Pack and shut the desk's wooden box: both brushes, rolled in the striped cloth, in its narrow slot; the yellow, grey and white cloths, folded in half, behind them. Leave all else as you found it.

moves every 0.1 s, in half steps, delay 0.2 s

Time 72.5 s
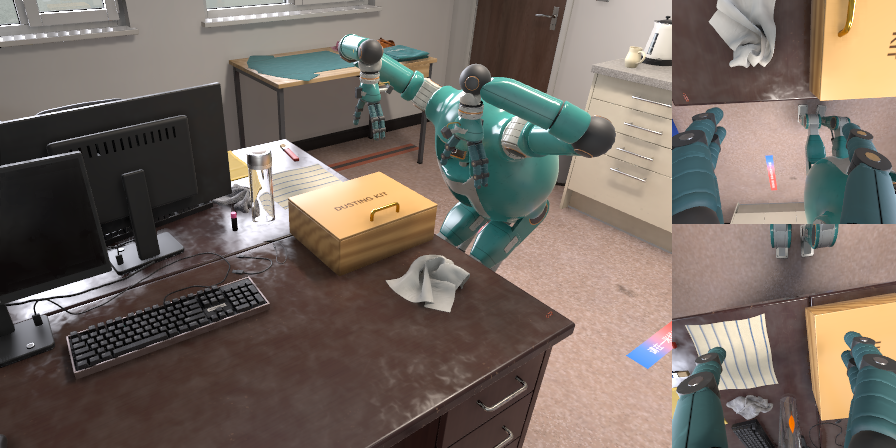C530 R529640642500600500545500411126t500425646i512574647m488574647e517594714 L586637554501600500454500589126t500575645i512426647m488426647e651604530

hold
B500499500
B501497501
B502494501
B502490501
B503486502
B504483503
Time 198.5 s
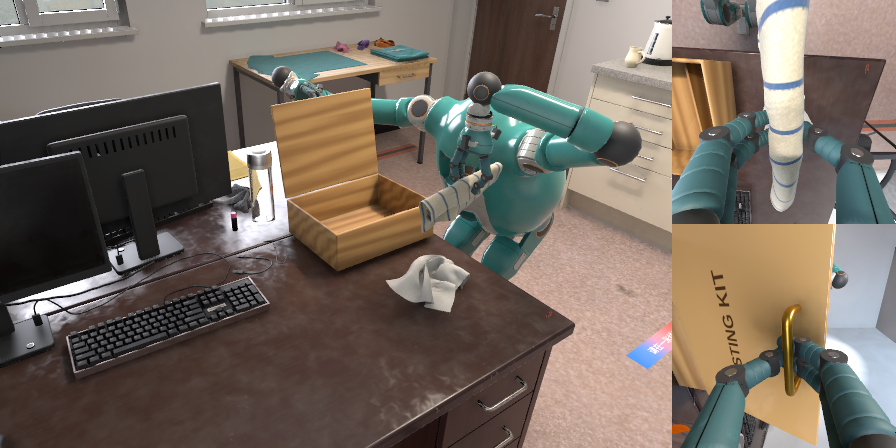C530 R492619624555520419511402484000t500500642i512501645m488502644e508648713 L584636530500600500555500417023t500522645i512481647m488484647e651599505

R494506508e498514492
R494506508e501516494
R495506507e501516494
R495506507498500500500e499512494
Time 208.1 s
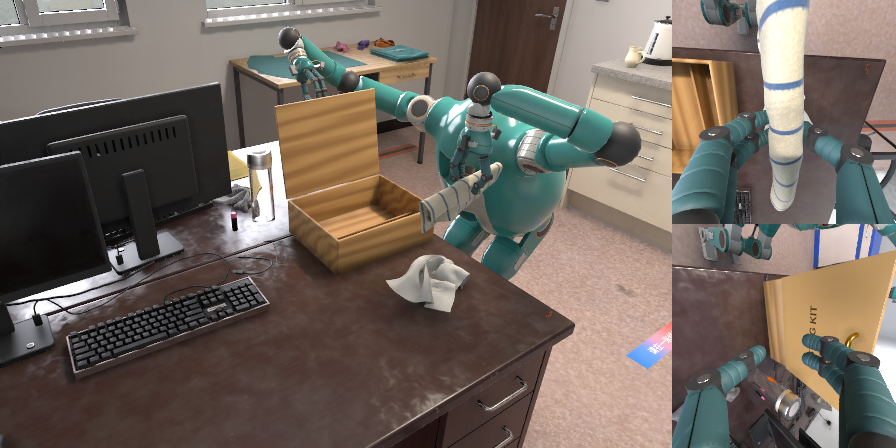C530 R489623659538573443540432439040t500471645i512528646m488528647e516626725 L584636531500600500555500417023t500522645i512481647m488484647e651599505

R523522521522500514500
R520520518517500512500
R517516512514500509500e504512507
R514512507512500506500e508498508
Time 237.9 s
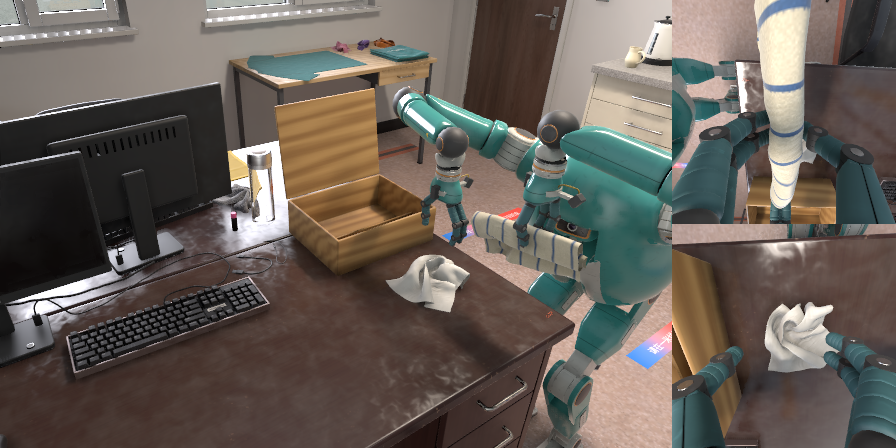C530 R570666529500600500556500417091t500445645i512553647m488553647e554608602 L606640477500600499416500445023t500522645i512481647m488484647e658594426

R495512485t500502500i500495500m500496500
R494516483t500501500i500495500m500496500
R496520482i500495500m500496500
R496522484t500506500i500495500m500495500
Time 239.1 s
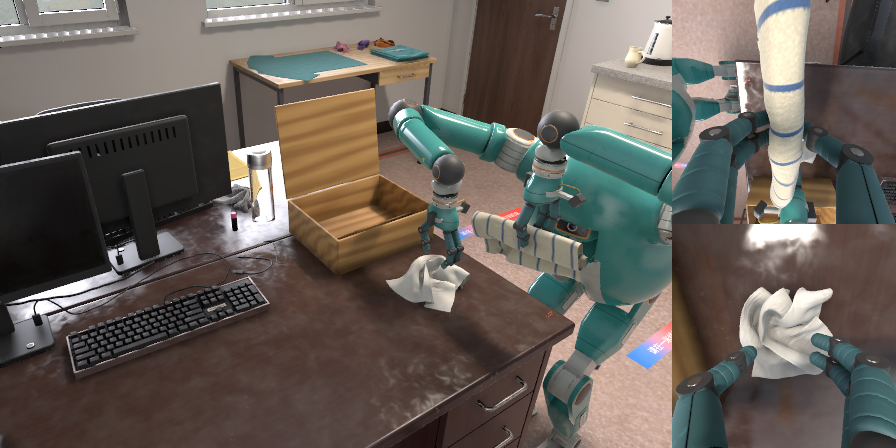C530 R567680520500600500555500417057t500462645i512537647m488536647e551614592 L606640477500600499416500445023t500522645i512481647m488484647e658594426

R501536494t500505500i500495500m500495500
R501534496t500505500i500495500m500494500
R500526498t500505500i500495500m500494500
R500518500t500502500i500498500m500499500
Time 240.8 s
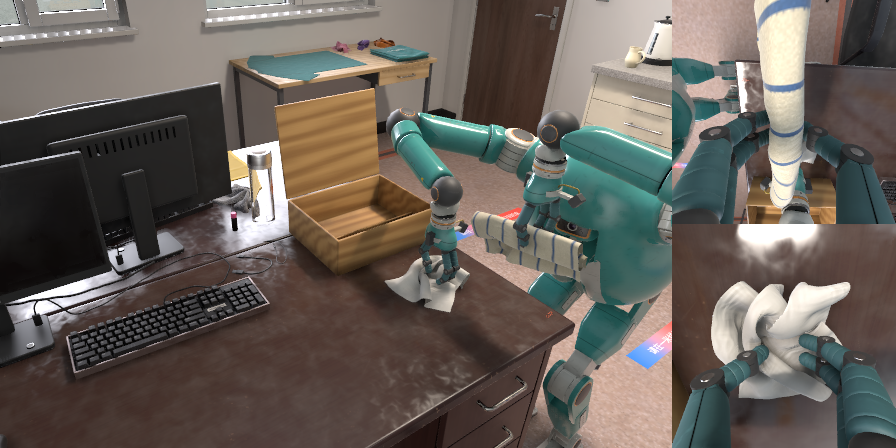C530 R568692518500600500555500417033t500475645i512524647m488524647e549619588 L606640477500600499416500445023t500522645i512481647m488484647e658594426

R500508500
R500508500
R502508500
R502508500
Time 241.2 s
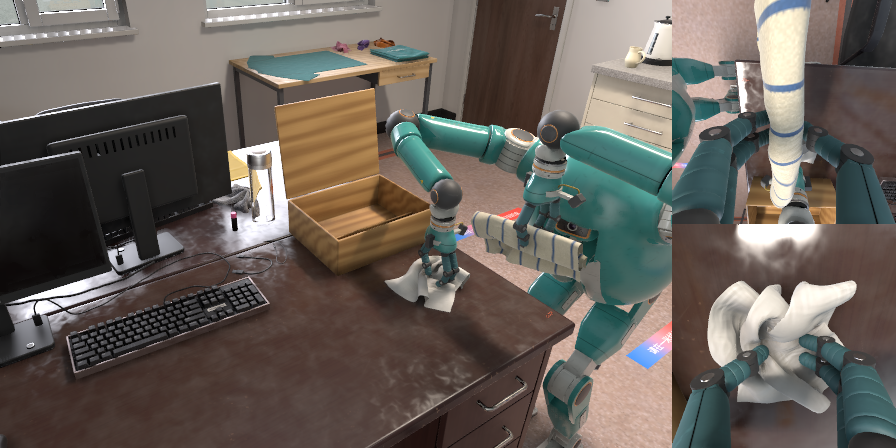C530 R567694518500600500555500417033t500475645i512524647m488524647e549620588 L606640477500600499416500445023t500522645i512481647m488484647e658594426

R500510500
R500510500
R500508500
R500508500
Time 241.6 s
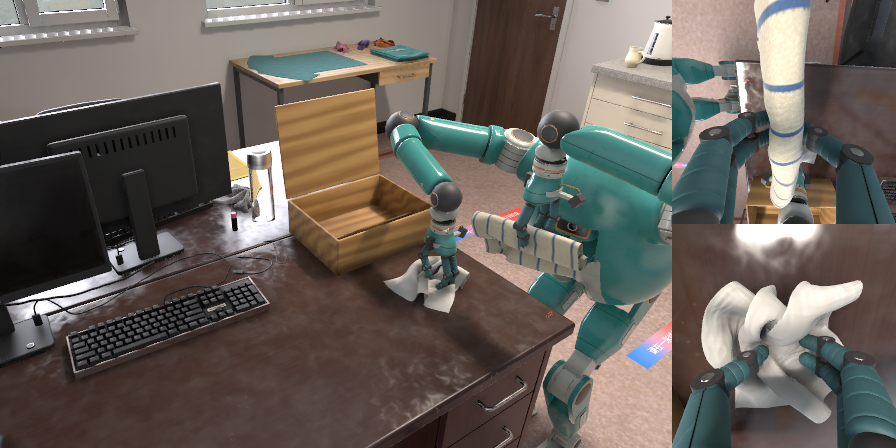C530 R568696518500600500555500417033t500475645i512524647m488524647e549621588 L606640477500600499416500445023t500522645i512481647m488484647e658594426

R500508500
hold
R500500500
Ri500501501
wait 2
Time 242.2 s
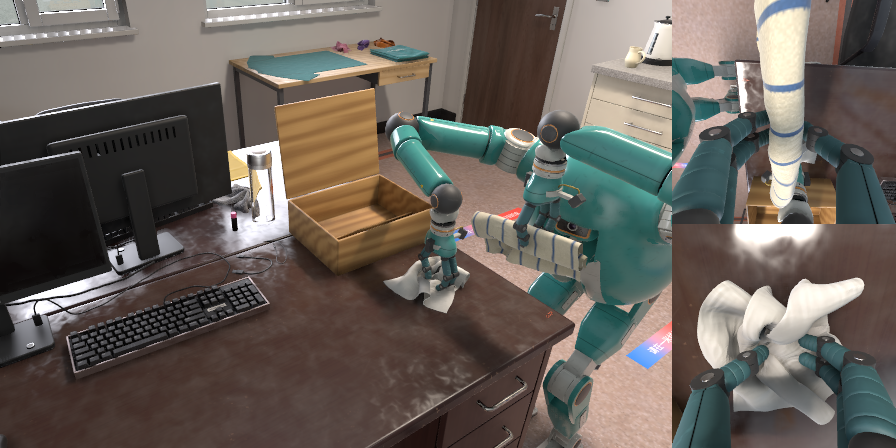C530 R568697518500600500555500417032t500475645i512524646m488524647e549622588 L606640477500600499416500445023t500522645i512481647m488484647e658594426

hold
Rt500499501i500502500
hold
R497502503
R495502507
R492502512t500499500
R489502515
R486502520
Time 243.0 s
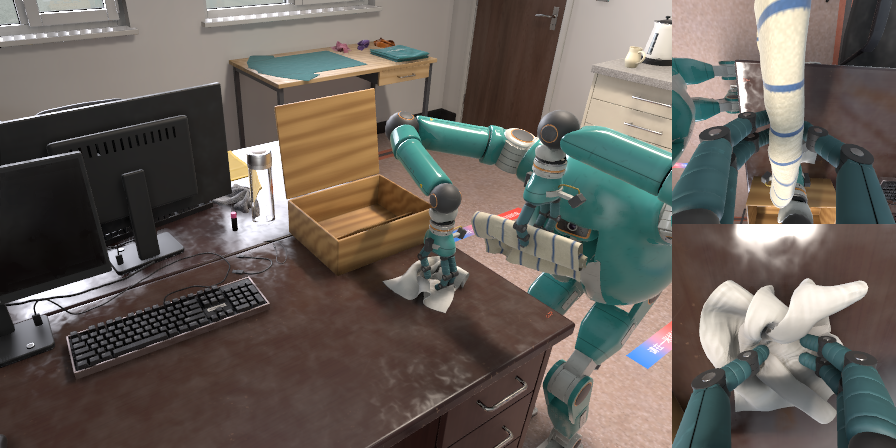C530 R567697519500600500555500417033t500475646i512525647m488524647e549622588 L606640477500600499416500445023t500522645i512481647m488484647e658594426

R485502524
R483502526
R483502526i500499500
R481502525
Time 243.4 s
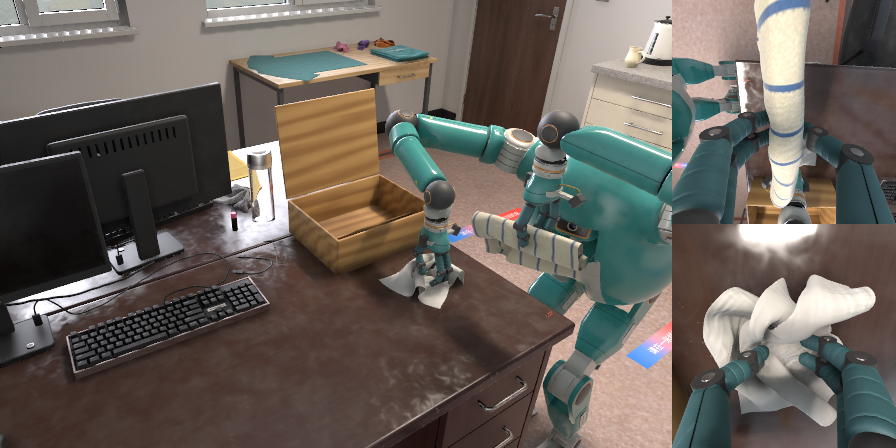C530 R564697524500600500555500417033t500475646i512526647m488524647e549622593 L606640477500600499416500445023t500522645i512481647m488484647e658594426

R481502525t500498500
R483502524i500499501
R486502522
R489502517i500499500
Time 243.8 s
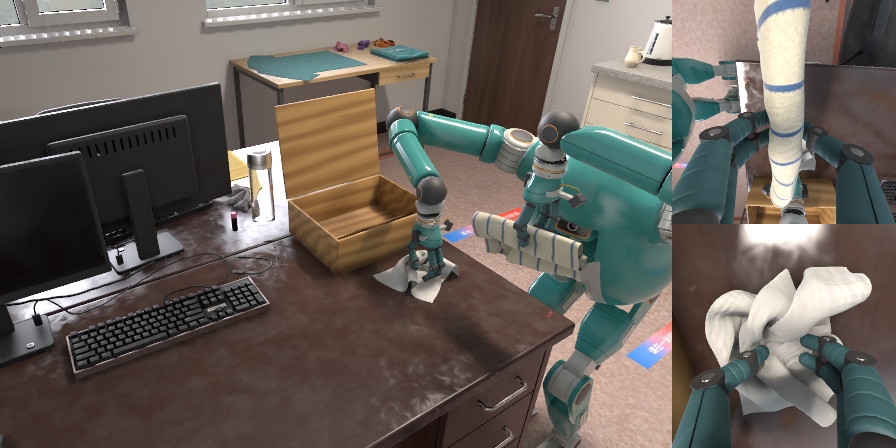C530 R560697529500600500555500417033t500474645i512525647m488524647e550622600 L606640477500600499416500445023t500522645i512481647m488484647e658594426

R491504514i500498500
hold
R499502504
R498502502t500500501
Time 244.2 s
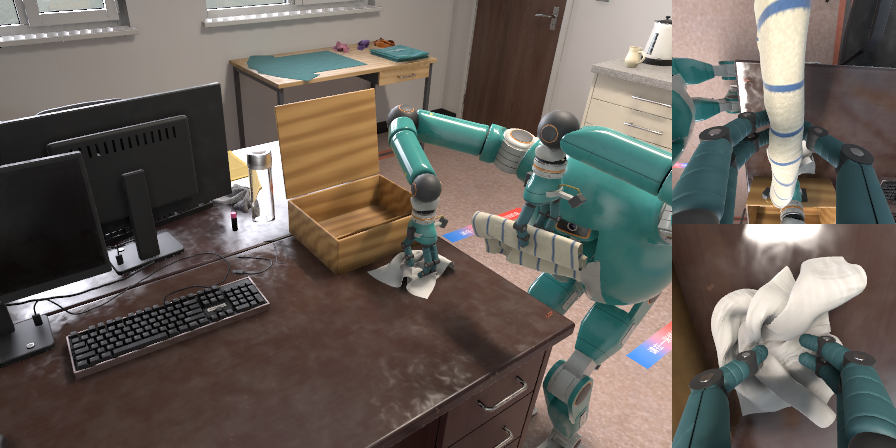C530 R558697532500600500555500417034t500473645i512525647m488524647e551621604 L606640477500600499416500445023t500522645i512481647m488484647e658594426

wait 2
Rt500500499
hold
R500498500
R500490500
R502476500i500501500
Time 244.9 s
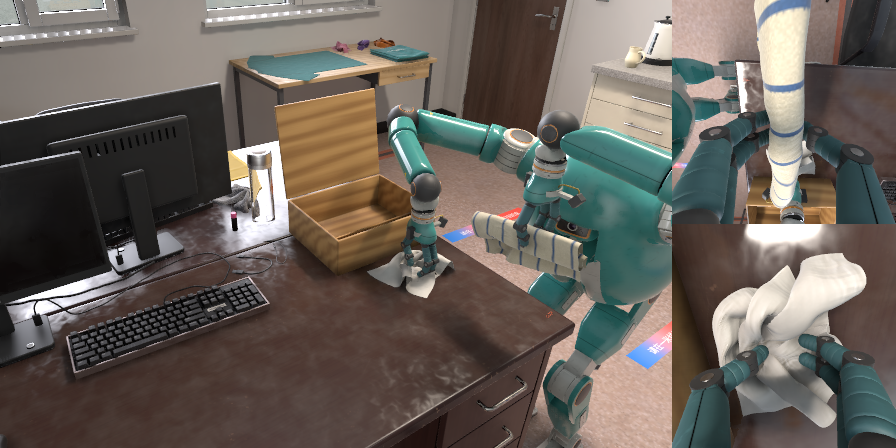C530 R558697533500600500555500417033t500474645i512524647m488524647e551621604 L606640477500600499416500445023t500522645i512481647m488484647e658594426

R502460500
R502452500
R503452497
R505456497500496500500
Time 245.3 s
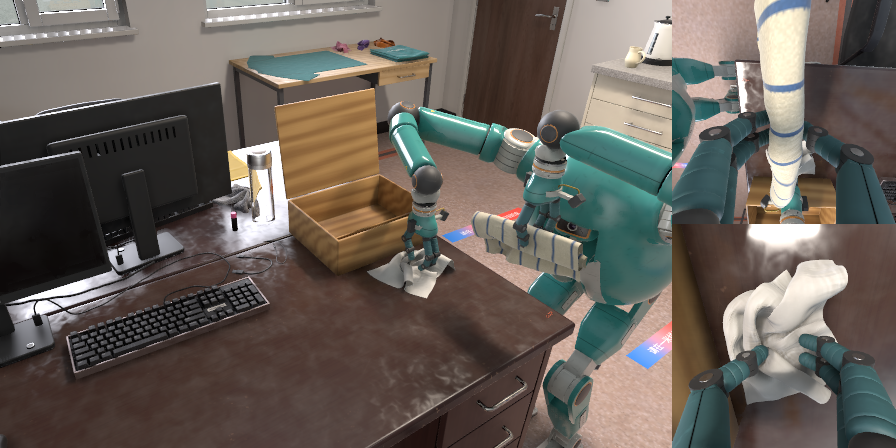C530 R558690533500600500555500417033t500474645i512524647m488524647e552620605 L606640477500600499416500445023t500522645i512481647m488484647e658594426

R506462499500486500500
R508468500502478500500
R510470500500474500500
R514472499500474498500
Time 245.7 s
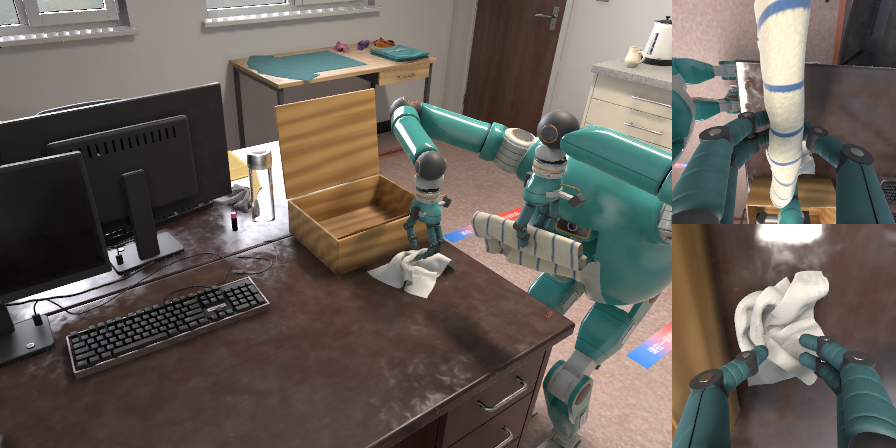C530 R560681533500600500561500421033t500474645i512525647m488524647e553616606 L606640477500600499416500445023t500522645i512481647m488484647e658594426

R514474499500474498500e504484501
R516476498500474500500
R518478500500474500500
R521480501502474500500
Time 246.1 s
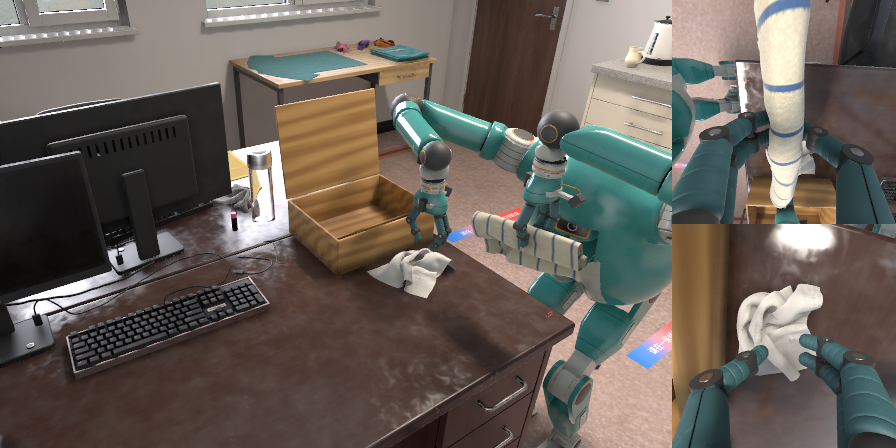C530 R563675532500600500576500435033t500474645i512525647m488524647e554614606 L606640477500600499416500445023t500522645i512481647m488484647e658594426

R523482501500474500500
R524486499500474500500
R525488501500474500500
R525490501500476500500
